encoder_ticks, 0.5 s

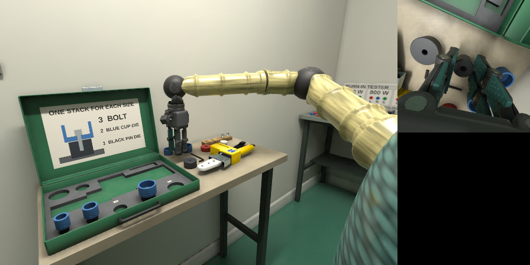R joints 119 56 67 101 -74 -88 -39, 740 -337 861, 1 1 -100, 99 -16 0, 29. Torso joints 406. Base. Camera 202 214 1142, 59 -76 -28, -79 -61 -2
3399,2683,2812,3199,1205,1049,1607,29,406,0,0,2048

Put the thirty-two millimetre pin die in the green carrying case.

3426,2617,2852,3265,1270,1074,1761,0,406,0,0,2048
